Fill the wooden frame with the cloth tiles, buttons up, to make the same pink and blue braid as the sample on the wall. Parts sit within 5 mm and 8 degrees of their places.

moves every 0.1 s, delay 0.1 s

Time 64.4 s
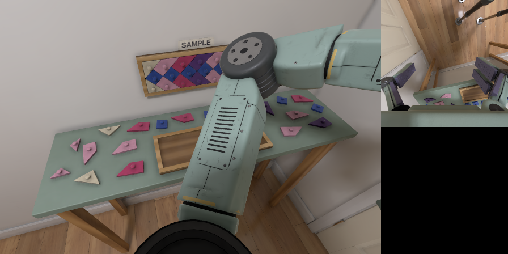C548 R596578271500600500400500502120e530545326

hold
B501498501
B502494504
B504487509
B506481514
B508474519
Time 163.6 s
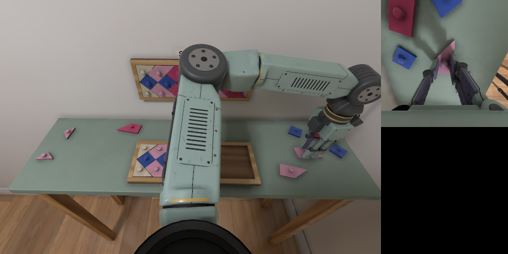C548 R597622336500600500506500400024e507554333

hold
hold
hold
hold
hold
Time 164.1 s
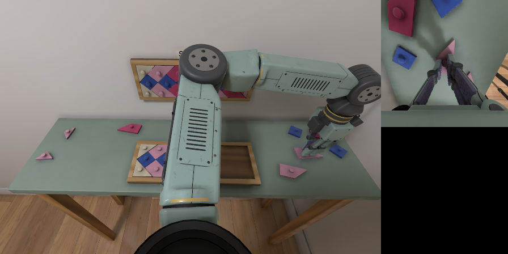C548 R597622336500600500506500400011e507554333

hold
R500496500
R500490500
R495483500500498500500
R486478500500496500500
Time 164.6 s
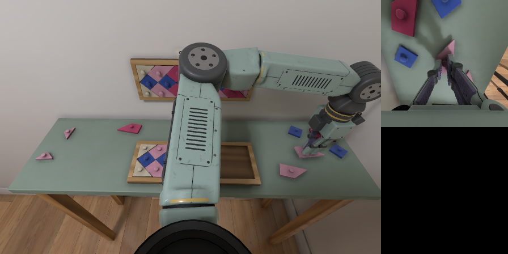C548 R597619336500600500507500400011e507552333

R471477500500493500500
R456481500500489500500e456498498
R447487500499487500500e447507498
R443492500499485500500e444505493
R442495500500484501500
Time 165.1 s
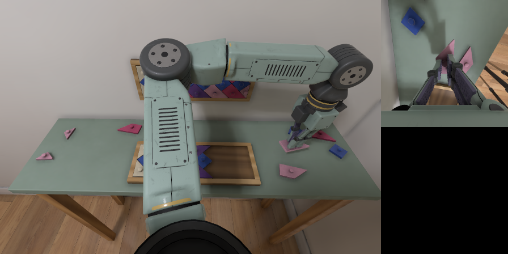C548 R575610336501600500526500403011e484550330

R442497499500484501500
R443499500499484501500
R441500500499484500500
R443502500499484500500
R443504500499485501500
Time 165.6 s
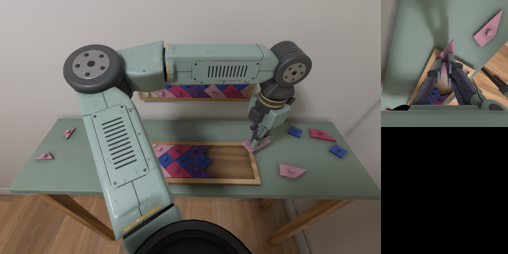C548 R545609335501600501552500415011e456549318

R446506500499486501500
R451507500500487501500
R462507499500490501500
R474508500500493501500
R485507500500496500500
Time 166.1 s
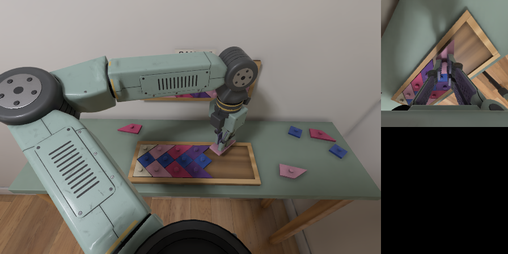C548 R523613335500600500568500427011e438551303

R494504500
hold
hold
R501509500500501500500
R501517500500503500500
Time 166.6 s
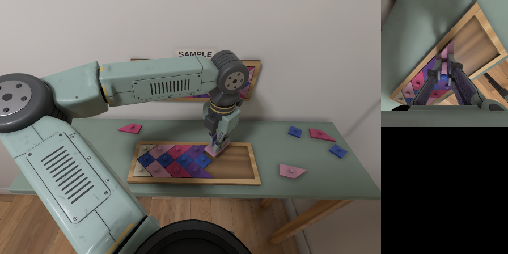C548 R522615335500600500569500428011e437552302

R500518500
R499511501
R498505501
R499503501
hold
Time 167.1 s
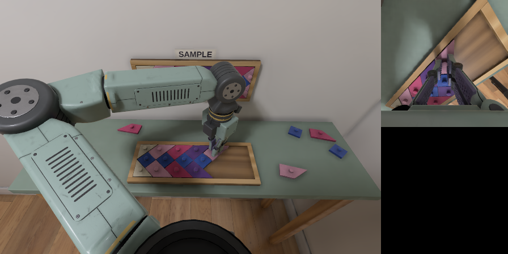C548 R521620335500600500567500426011e437555303

R500501500
hold
hold
R500501500500500500514
hold
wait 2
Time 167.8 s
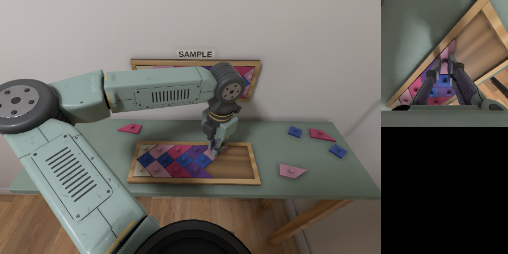C548 R521620335500600500567500426022e437554303

R500501500
hold
R500497500
R500490500
R505483498
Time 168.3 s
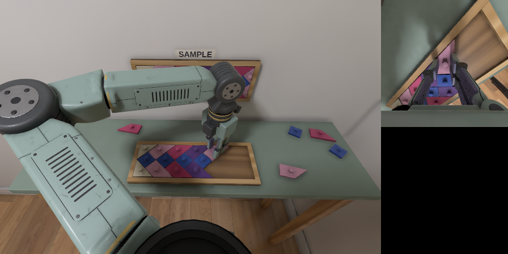C548 R521620335500600500567500426025e437554303

R514480496e510492507
R528481492
R541486488
R549490484500501500500
R551495483e542499533
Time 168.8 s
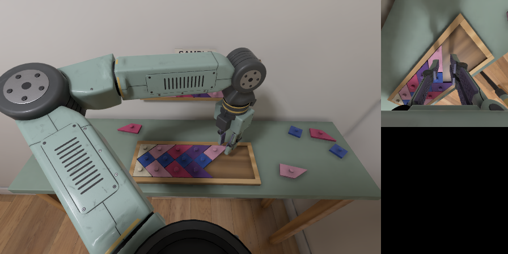C548 R534611331500600501567500426025e449547311

R551498484e544510535
R553501484e548507532
R552503484
R552505484500501500500
R548508485
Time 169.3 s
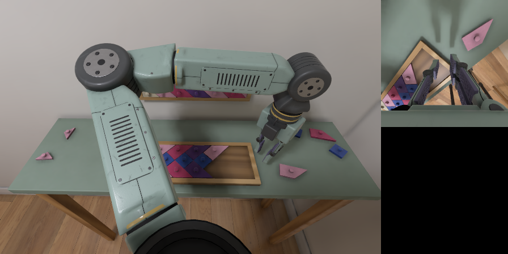C548 R561611323500600500567500425025e474548326

R542510487
R532512490
R520513494
R511510497
R504505499
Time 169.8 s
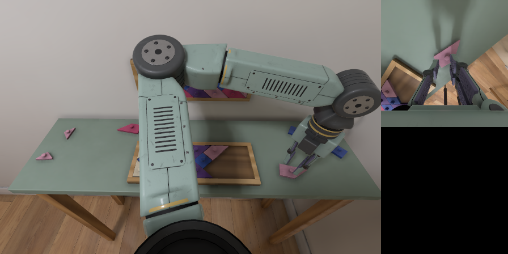C548 R578616318499600500566501425025e489549331

hold
hold
hold
hold
R500506500
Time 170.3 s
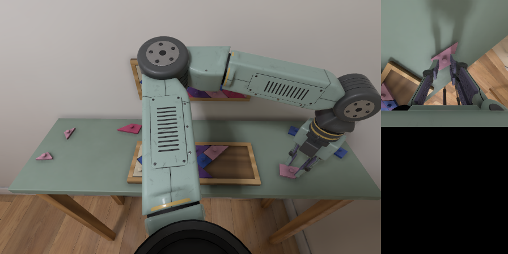C548 R579617318500600500566500425025e489549331

R499512500
R499514500
R500511500
hold
R500502500
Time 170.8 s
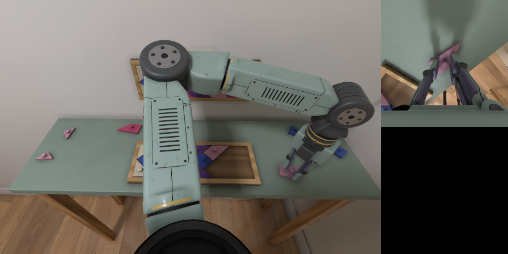C548 R578622318500600500566500425025e490551331

hold
hold
R500500500500500500475
hold
hold
hold
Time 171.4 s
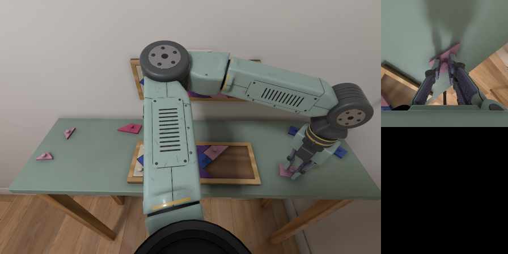C548 R578622318500600500566500425012e490551331

hold
hold
hold
hold
R500496500
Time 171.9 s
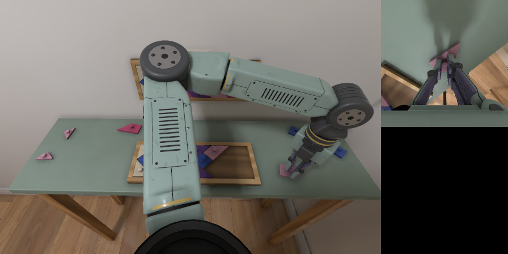C548 R578622318500600500566500425010e490551331

R500490500
R496483500500502500500
R489478500499504500500
R476477500499507500500
R463480500500509500500
